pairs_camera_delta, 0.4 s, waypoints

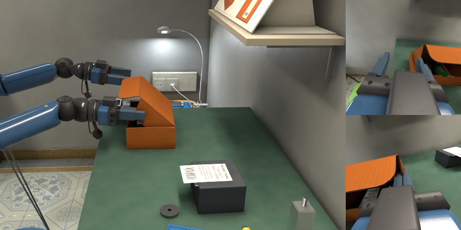R -96 -1 1084, 99 8 6, 3 40 -92, 6. L -169 -139 1317, 99 14 10, 2 46 -89, 74. Base. Camera 542, 1 -92 -40

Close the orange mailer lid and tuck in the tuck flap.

R: position x=+1 y=+1 z=+0 rotation rx=+0.2 ry=+0.0 rz=+0.1 grip=-6 | L: position x=+29 y=-47 z=-26 rotation rx=+22.2 ry=+8.8 rz=+18.4 | base forward=+0 left=+0 turn_left=+0.0
